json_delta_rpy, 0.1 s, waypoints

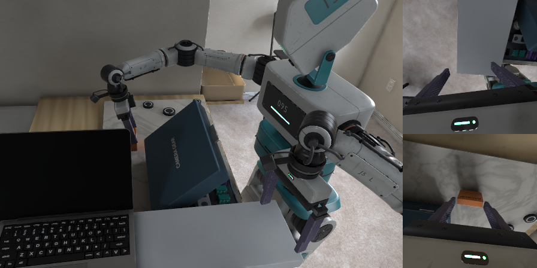R 517 -362 935, -25 6 -97, -22 -98 0, 87. L 350 320 1147, 0 0 -100, 0 -100 0, 128. Base. Camera 770 664 1749, -38 -70 -61, -91 40 10

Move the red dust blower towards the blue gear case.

{"right": {"position": {"x": 8.1, "y": 18.3, "z": 40.0}, "rotation": {"roll": -0.1, "pitch": 0.1, "yaw": 0.1}}, "left": {"position": {"x": 0.6, "y": -0.6, "z": 0.3}}, "base": {"forward": 0.0, "left": 0.1, "turn_left": 0.0}}
